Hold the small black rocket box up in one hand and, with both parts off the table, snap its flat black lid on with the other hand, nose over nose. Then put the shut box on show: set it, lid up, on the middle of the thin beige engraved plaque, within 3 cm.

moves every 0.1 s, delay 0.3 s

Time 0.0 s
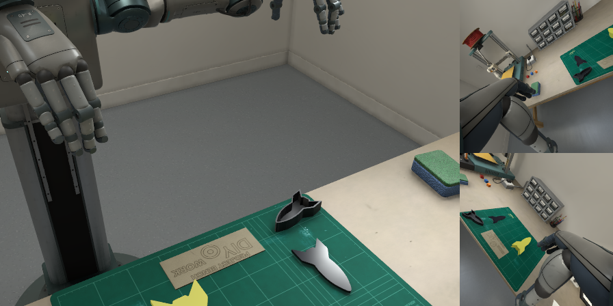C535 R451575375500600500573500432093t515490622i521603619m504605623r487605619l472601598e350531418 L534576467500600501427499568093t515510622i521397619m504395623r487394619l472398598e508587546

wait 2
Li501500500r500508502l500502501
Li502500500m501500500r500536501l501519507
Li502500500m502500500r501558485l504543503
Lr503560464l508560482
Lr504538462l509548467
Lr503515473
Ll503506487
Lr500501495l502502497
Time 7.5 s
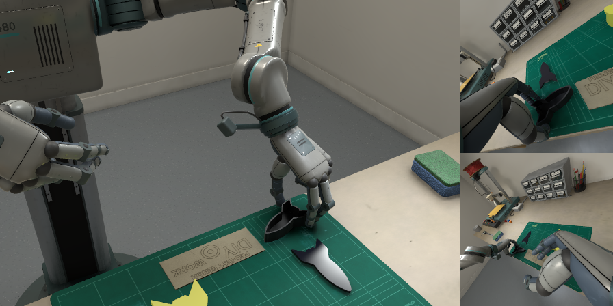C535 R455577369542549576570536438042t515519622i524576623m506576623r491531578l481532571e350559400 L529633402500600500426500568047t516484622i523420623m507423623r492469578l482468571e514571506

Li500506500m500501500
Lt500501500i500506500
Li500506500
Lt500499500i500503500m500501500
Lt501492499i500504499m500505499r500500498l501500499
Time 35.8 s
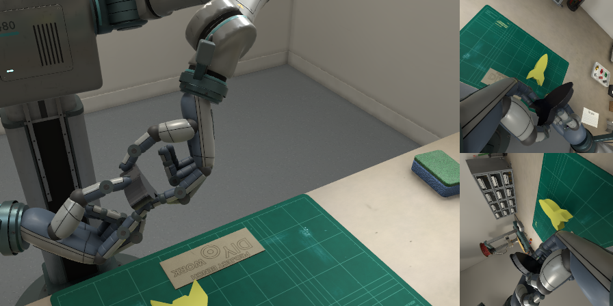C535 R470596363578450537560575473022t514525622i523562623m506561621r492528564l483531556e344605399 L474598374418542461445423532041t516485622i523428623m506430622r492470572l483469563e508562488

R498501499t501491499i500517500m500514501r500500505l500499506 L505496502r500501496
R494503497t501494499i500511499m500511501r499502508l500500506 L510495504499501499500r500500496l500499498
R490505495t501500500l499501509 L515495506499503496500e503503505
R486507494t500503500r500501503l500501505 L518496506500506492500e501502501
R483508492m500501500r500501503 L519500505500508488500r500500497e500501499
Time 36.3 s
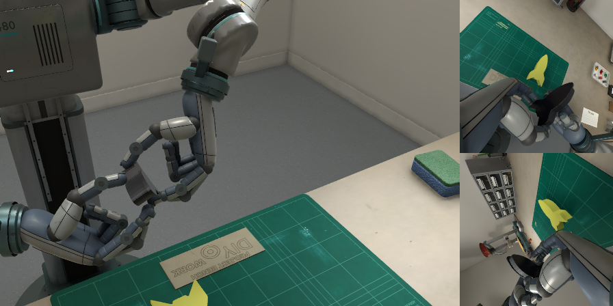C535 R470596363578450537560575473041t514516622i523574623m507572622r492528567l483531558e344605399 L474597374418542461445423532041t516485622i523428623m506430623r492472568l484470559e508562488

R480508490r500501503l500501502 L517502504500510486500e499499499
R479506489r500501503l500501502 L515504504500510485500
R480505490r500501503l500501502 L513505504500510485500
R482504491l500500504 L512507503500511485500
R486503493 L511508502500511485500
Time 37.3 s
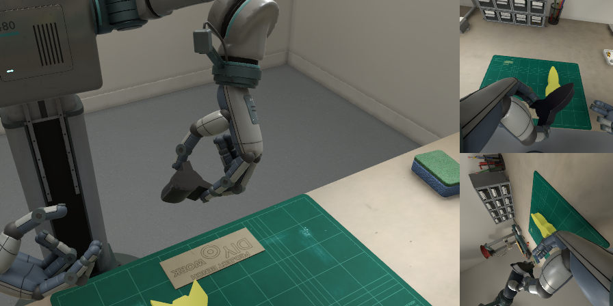C535 R453602355579450537560575473046t515517622i523578622m507578623r492531579l482532570e334607402 L491601379437576485430453554041t515485622i523428623m506430623r492472564l483469556e507561488

L507511502500511485500e502505501
L507512502499511485500
L506513501499510486500
L505514501500510485500
L504515501500510485500
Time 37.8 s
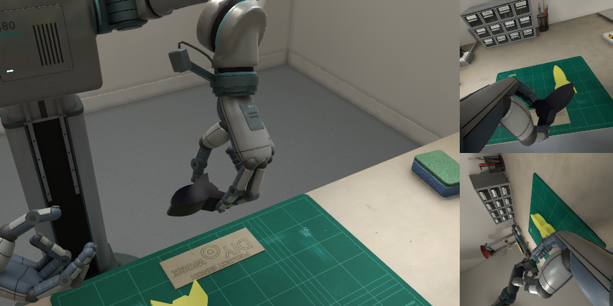C535 R452602354578450537560575473046t515517622i523578622m507578623r492531579l482532570e333607402 L496607381459591495432473568041t515485622i523428623m506430623r492472564l483469556e508562488

L503516501499510486500
L504516502499510486500
L503515502500509488500
L502516501500506491500
L502518500500504494500e502508500
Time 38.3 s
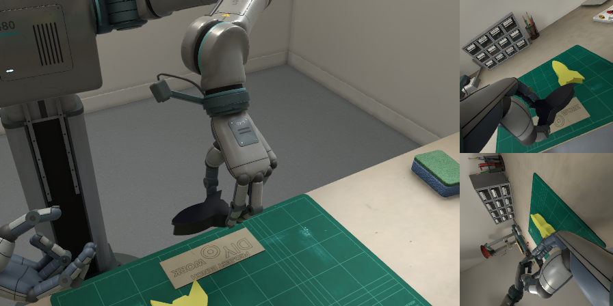C535 R452602354578450537560575473046t515517622i523578622m507578623r492531579l482532570e333607402 L501616382488599499444493582041t515485622i523428623m506430623r492472564l483469556e509564489

L502517500500502497500
L502513501
L501509501
L500505500
L500502500
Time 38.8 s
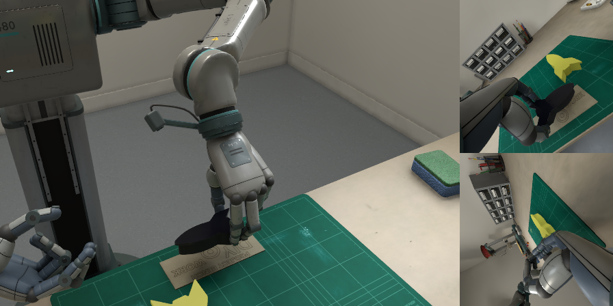C535 R452602354578450537560575473046t515517622i523578622m507578623r492531579l482532570e333607402 L502625382500600500451500587041t515485622i523428623m506430623r492472564l483469556e509567489

hold
L500500500
hold
hold
L500500500
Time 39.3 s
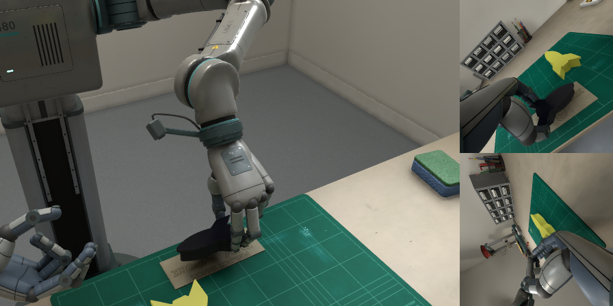C535 R452602354578450537560575473046t515517622i523578622m507578623r492531579l482532570e333607402 L502627382500600500451500587041t515485622i523428623m506430623r492472564l483469556e509567489

L501502500
L501503500500500501500t501484497
L501504500
L501504501
L501504501499500501500
L501503500
L500504500
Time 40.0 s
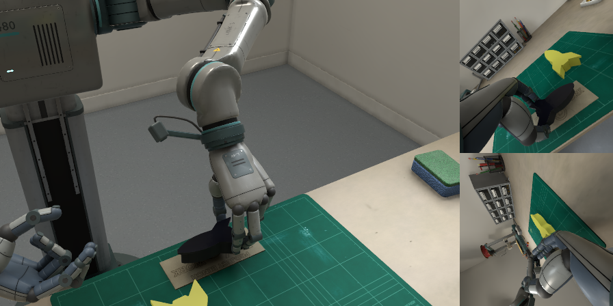C535 R452602354578450537560575473046t515517622i523578622m507578623r492531579l482532570e333607402 L503629382499600500451500587041t516485622i523429623m506430623r492472564l483469556e510568489

L500504500
L500504500
L500503500
L500503500
L500503500
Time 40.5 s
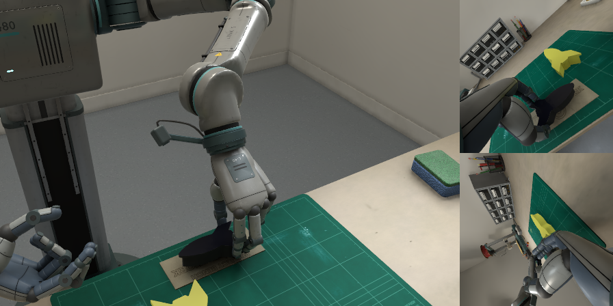C535 R452602354578450537560575473046t515517622i523578622m507578623r492531579l482532570e333607402 L503631382499600499451500587041t516485622i523429623m506430623r492472564l483469556e510569489

L500504500
L500504500
L500500500
hold
L500500500
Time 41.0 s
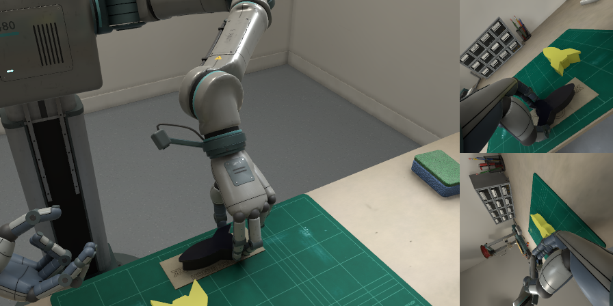C535 R452602355578450537560575473046t515517622i523578622m507578623r492531579l482532570e333607402 L503632382499600499451500587041t516485622i523429623m506430623r492472564l483469556e510569489

hold
hold
hold
Lt501490498i500506499m499507498
Lt500498500i500501500m500502500r500500499
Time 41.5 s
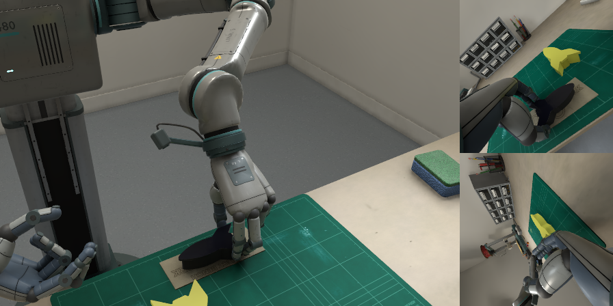C535 R452602355578450537560575473046t515517622i523578622m507578623r492531579l482532570e333607402 L503632382499600499451500587041t516485622i523429623m506430623r492472564l483469556e510569489

Lt500502500i500498500m500498500r500500499
Lt500504500i500497500m500496500r499500500
Lt500506500i500492500m500491500r500500502l500500502
Lt499509500i500487500m500486500r500500505l500500506
Lt499502500i500490500r500498509l500501507
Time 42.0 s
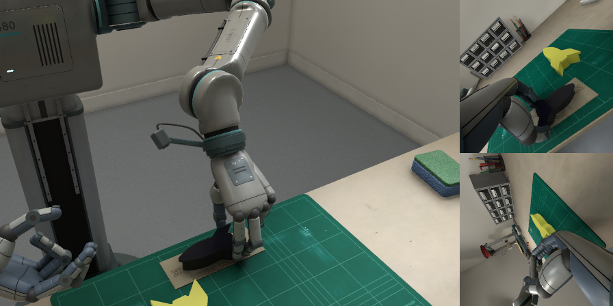C535 R452602354578450537560575473046t515517622i523578622m507578623r492531579l482532570e333607402 L503632382499600499451500587045t516487622i524427623m506429623r492472565l483469556e510569489

Lt499498500l499500506
L500499500r499499503l500500506
L500495500r499499504l499498507
L500489501l500499503
L499482503r500499503l500499502
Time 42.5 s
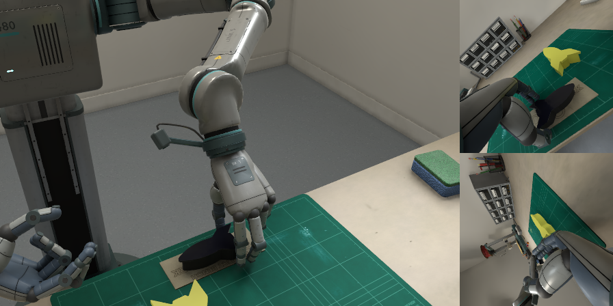C535 R452602354578450537560575473046t515517622i523578622m507578623r492531579l482532570e333607402 L503632382499600499451500587062t515491622i524414623m506414623r492470574l482469565e510569489

L498475505l500499502
L497469509
L495466514e502492514
L493467521l500500501
L491471526
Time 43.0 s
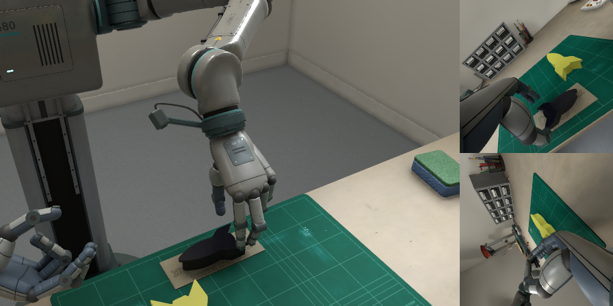C535 R452602354578450537560575473046t515517622i523578622m507578623r492531579l482532570e333607402 L502622384499600499451500587062t515491622i524414623m506414623r491469578l482468569e510566491

L490477526
L491483522501500500500
L494489517
L497494511
L499498505
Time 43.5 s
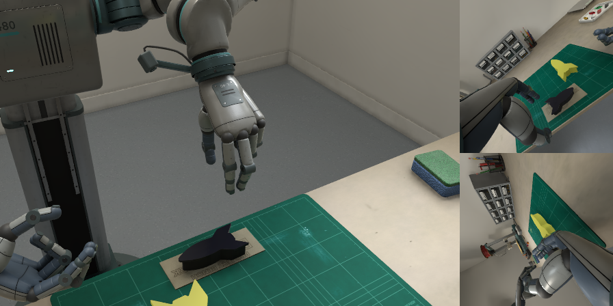C535 R452602355578450537560575473046t515517622i523578622m507578623r492531579l482532570e333607402 L498606397499600499451500587062t515491622i524414623m506414623r491469578l482468570e511561504

hold
hold
hold
hold
hold
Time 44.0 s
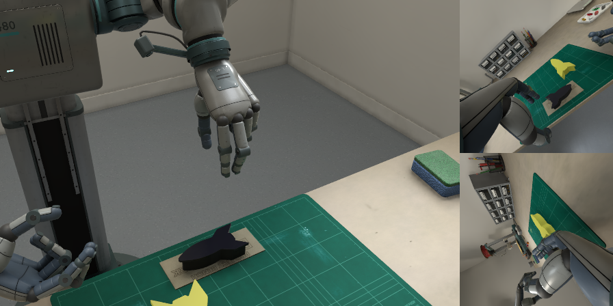C535 R452602354578450537560575473046t515517622i523578622m507578623r492531579l482532570e333607402 L497604400499600499451500587062t515491622i524414623m506414623r491469578l482468570e512561506

hold
hold
hold
hold
hold
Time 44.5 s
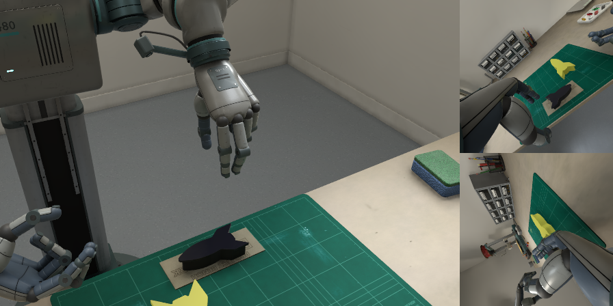C535 R452602354578450537560575473046t515517622i523578622m507578623r492531579l482532570e333607402 L497604400499600499451500587062t515491622i524414623m506414623r491469578l482468570e512561506

done
